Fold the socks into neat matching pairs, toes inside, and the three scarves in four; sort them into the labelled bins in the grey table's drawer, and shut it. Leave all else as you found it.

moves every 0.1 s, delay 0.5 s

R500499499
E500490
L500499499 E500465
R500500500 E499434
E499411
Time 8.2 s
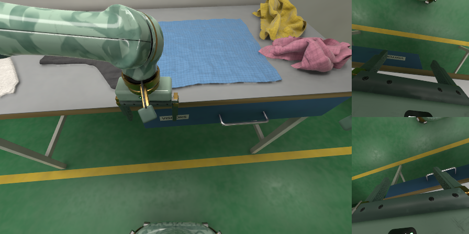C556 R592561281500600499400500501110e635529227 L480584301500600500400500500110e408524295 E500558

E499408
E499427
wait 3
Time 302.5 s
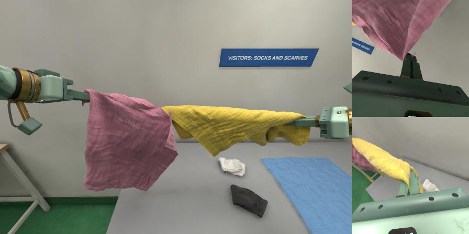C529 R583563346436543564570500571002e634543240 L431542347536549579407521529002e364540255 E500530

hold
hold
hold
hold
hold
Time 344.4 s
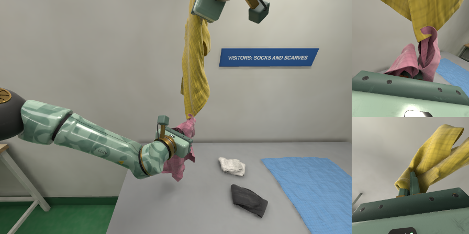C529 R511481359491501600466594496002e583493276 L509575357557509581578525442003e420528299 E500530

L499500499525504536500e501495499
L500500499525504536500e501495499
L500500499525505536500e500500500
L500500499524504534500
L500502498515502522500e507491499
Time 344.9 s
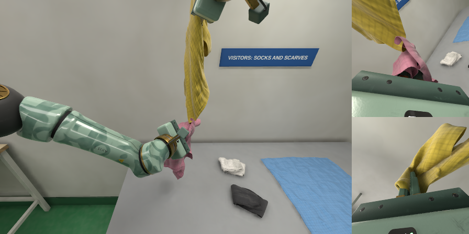C529 R511481359491501600466594496002e583493276 L509574358557509582533589467003e420527299 E500530

L501504498505501508500
L500503499
R499496500502500501500
hold
hold
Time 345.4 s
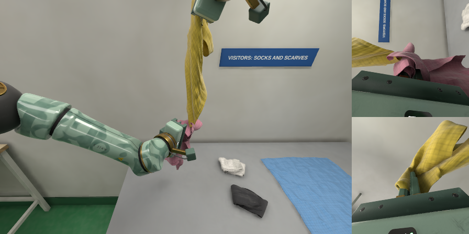C529 R511481359491501600466594496002e583493277 L509572358557509582471595510003e422524299 E500530

L500504498500500501500
hold
hold
hold
hold
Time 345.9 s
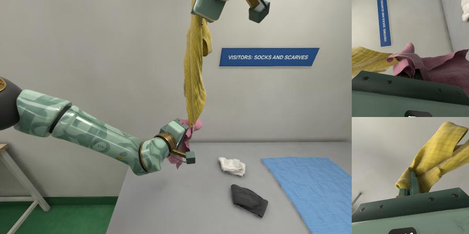C529 R511480359491501600466594496002e583492276 L509572358557509582468594512003e422523298 E500530

hold
hold
hold
hold
hold
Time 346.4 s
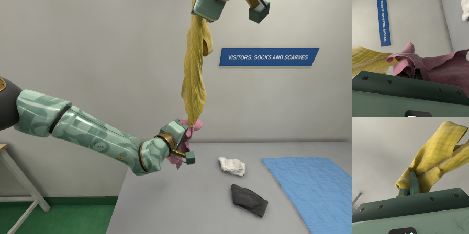C529 R511480359491501600466594496002e583493276 L509572358557509582468594512003e422523298 E500530

hold
hold
hold
hold
hold
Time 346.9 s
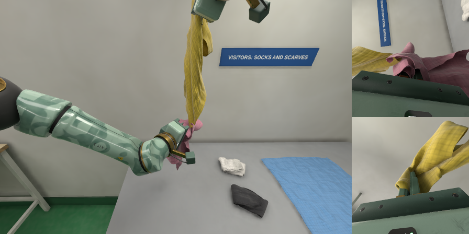C529 R511480359491501600466594496002e583492276 L509572358557509582468594512003e422523298 E500530

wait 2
L500505499
L500507499
L500509498
L500510498
L500510498
L500510498
L500510498
L500511498
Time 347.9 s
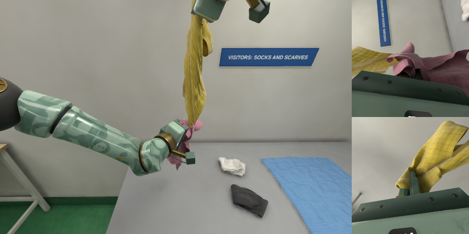C529 R511481359491501600466594496002e583492276 L509573358557509582468594512003e422524299 E500530

L500511498
L500511498
L500512498
L500513498
L500513498
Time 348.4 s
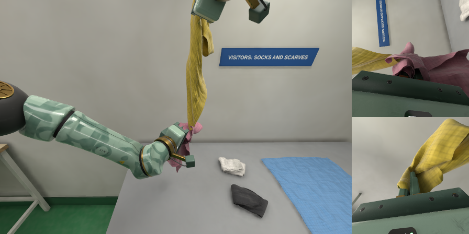C529 R511481359491501600467594496002e583492276 L509576358557509582468594512004e422527299 E500530

L500513497
L500513497
L499514497e499512502
L499515497e497515502
L499515498e498515502
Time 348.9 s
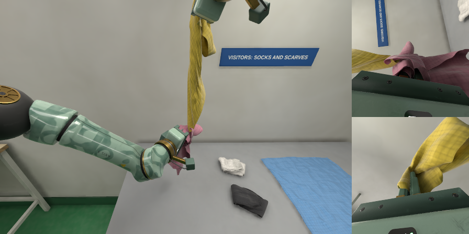C529 R511481359491502600467594495002e583492276 L509578358557509582469594512004e423529300 E500530

L500516497
L500516497
L500515497
L499513496
hold
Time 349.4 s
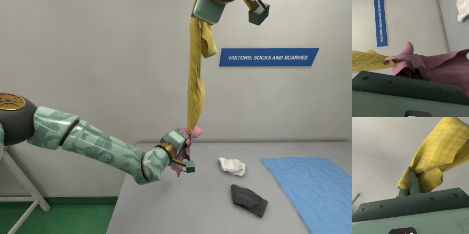C529 R511482359491503600467594495002e583493277 L509581358557508582469594512004e421534301 E500530

hold
hold
hold
hold
hold
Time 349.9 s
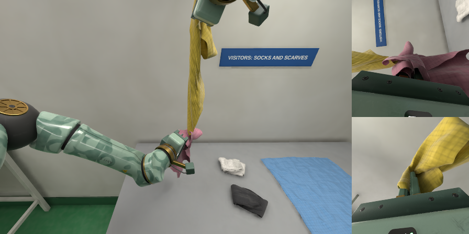C529 R511483359491504600468594494002e583493276 L509583358557508582469594512004e421535301 E500530

hold
hold
hold
hold
hold
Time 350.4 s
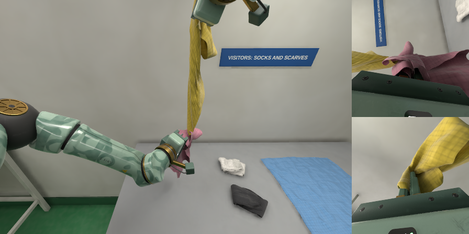C529 R511483359491504600468594494002e583493276 L509583358557508582469594512004e421535301 E500530

L500515496
L500517496
L499517497
L499518497
L499519496
L500520495
L500520496
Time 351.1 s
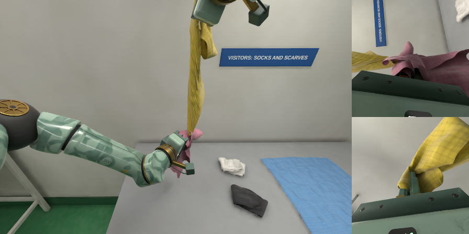C529 R511483359491504600468594494002e583493276 L509583358557508582469594512004e421536301 E500530

L499521496
L499521495
L499522495
L499523495
L499523495
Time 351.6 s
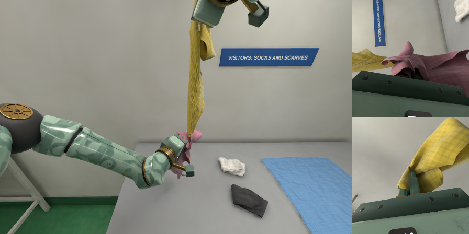C529 R511484359491505600468594493002e583493277 L509585359557508582470595512004e422538301 E500530

hold
hold
hold
hold
hold
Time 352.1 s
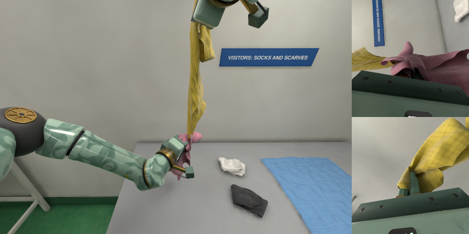C529 R511485359491506599468595492002e583493277 L509588359557507582470595512004e422540301 E500530

hold
L501518494499507503500e496510500
L502516493500513503500e487510498
L501515492500516504500e486507497
L501514492500516504500e486509497
L502514491500516503500e486515497
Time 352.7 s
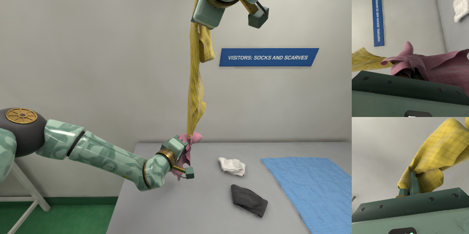C529 R511485359491506599469595491002e583493277 L509588359557507582470595512004e422540301 E500530

L502515492500517503500
L501515492500517503500
L500515492501517503500
L500515492501517503500
L500516493501515503500
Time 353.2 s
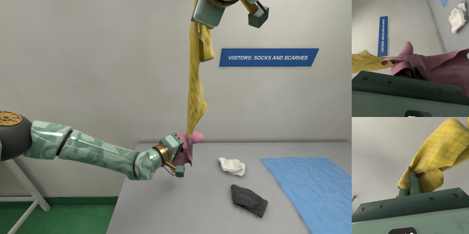C529 R511484359491506599468595492002e583493277 L511586357576507564474595520004e414542300 E500530

L499517496500504503500
L498516501500493503500
L497515504501487502500
L496515507501484502500
L496516509500483503500
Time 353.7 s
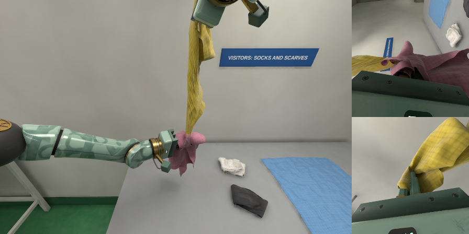C529 R511484359491505599468594492002e583493277 L512586355592507539481594527004e411543299 E500530

L497517510500483503500
L497517509500483503500
L496516508500483503500
L495516506500483503500e519502505
L495516503499482502500e520505505
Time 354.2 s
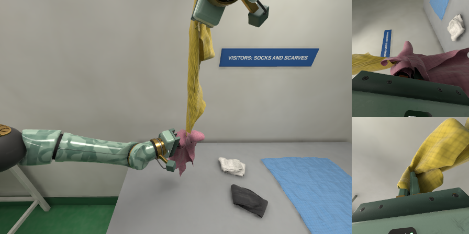C529 R511484359491505600468594493002e583493277 L511585360581507559475594522004e411547299 E500530

L495516500499482502500
L495517498499482503500
L495517495499482503500
L495516494499482503500
L495516493499483503500
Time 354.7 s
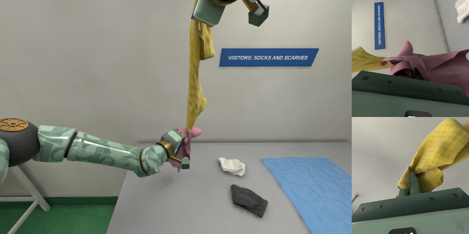C529 R511483359492504600468594493002e583493277 L509586366558507581470595513004e419545301 E500530

L495516492499482503500
L494516491499482503500
L494517490498482503500
L495516490498482503500
L495516491498482503500
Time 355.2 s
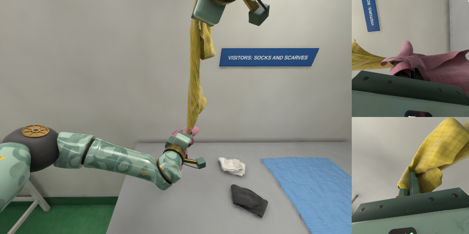C529 R511483359492504600468594493002e583493276 L507585365529508595468595502004e426552302 E500530

L495516491498483504500
L495516491498483504500
L495516492498482503500
L495516493498484503500
L498516495498495503500
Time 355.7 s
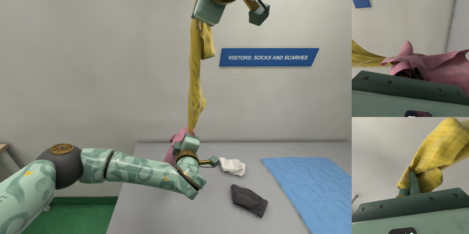C529 R512483359492504600468594493002e583493276 L505586361496508600470595491004e437565301 E500530

L501515497498506503500
L502514498498513503500
L503515498498516503500
L504515498498517503500
L504516498497517504500
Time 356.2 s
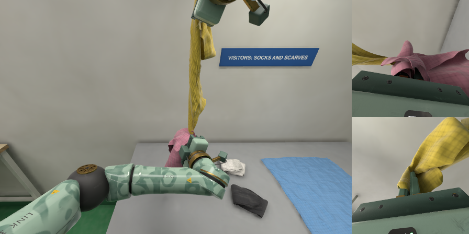C529 R512483359492505600468594493002e582493276 L503586359471508595473595484004e447574297 E500530

L504516497497517504500
L503516497498517504500
L503516496498517504500
L504516496498517503500
L504517495498517503500
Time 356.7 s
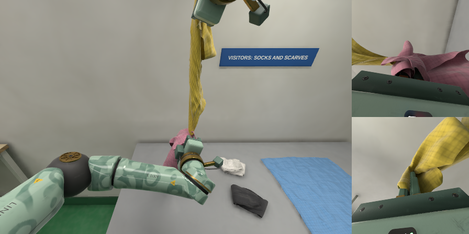C529 R512483359491504600468594493002e583493276 L505586359498507600469595492004e436565301 E500530

L503517495499517504500
L503517495499516504500
L503517494499516503500
L503517493499516503500
L502517494499515504500
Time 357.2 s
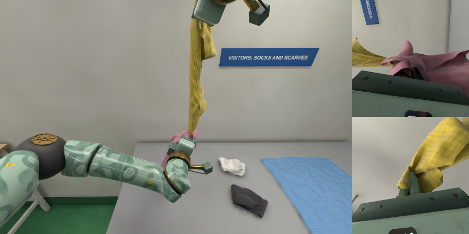C529 R511483359491504600468594493002e583493276 L507585359529507595468595502004e425553302 E500530

L500517495499510504500
L499517495
hold
hold
hold
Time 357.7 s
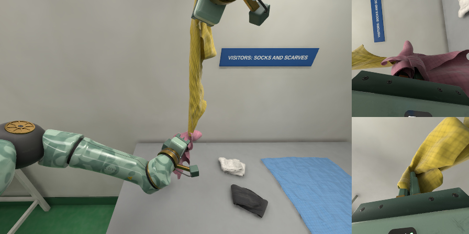C529 R511483359491505600468594493002e583493276 L509585359554507584470595512004e418546301 E500530

L499510496
L499504496
L499498496
L500493496e500486499
L500489497
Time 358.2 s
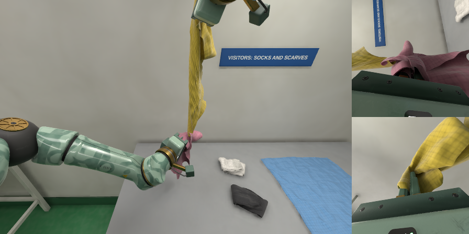C529 R511483359491505600468594493002e583493276 L509586358557507582470594513004e417545301 E500530

L500486497
L499484498
L499483499
L500484499
L500487498
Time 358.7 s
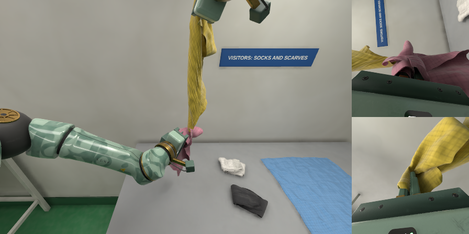C529 R512481359491502600467594495002e583493276 L509579358557509582468594512004e417538300 E500530

L500492499
hold
hold
hold
hold
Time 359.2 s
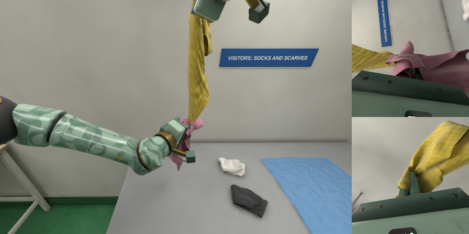C529 R511480359491500600466594497002e583493276 L509570358557509582467594512004e415531299 E500530

hold
hold
hold
hold
hold
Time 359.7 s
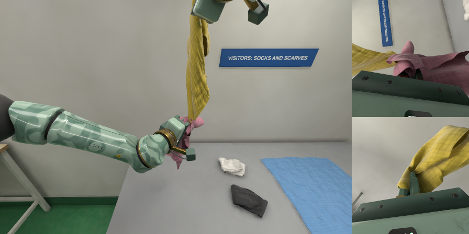C529 R511481359491500600466594497002e583493277 L509569358557509582467594512003e415530299 E500530

hold
hold
hold
hold
hold
